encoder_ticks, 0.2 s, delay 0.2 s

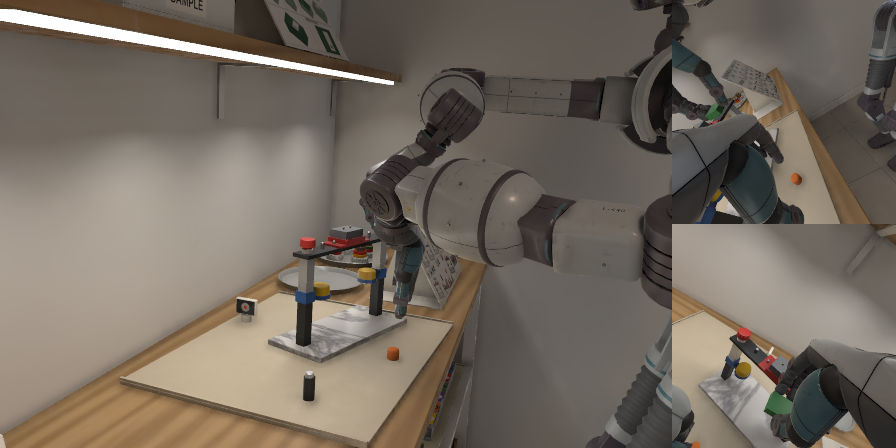R joints 104 9 -98 109 54 -93 107, 577 198 1086, 0 1 -100, 100 -10 -1, 26, tips 21 33 153, 33 80 154, 9 79 154. L joints 28 67 -22 112 99 -74 -61, 504 349 971, 1 0 -100, -7 100 0, 46, tips 22 -13 153, 22 -103 155, 9 -54 92. Torso joints 545. Base. Camera 303 1468 1327, 28 -94 -19, -95 -30 5
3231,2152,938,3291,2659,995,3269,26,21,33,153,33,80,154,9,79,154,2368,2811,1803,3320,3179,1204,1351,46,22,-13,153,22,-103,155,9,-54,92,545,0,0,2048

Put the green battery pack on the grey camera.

3239,2120,958,3144,2691,963,3284,11,22,42,151,33,75,153,9,75,152,2368,2810,1802,3319,3179,1203,1350,45,22,-12,153,22,-104,155,9,-54,92,545,0,0,2048
